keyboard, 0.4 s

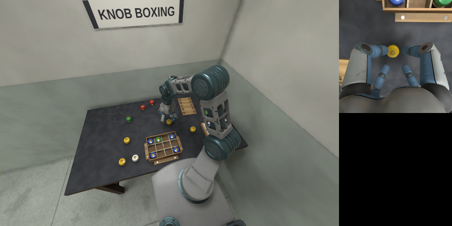R -12 662 503, 0 100 0, -86 0 51, 54, tips 0 -36 157, 36 0 157, 0 37 158, -36 0 157. Base. Camera 741, 0 77 64, 100 0 0

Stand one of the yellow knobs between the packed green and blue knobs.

> d9 f29
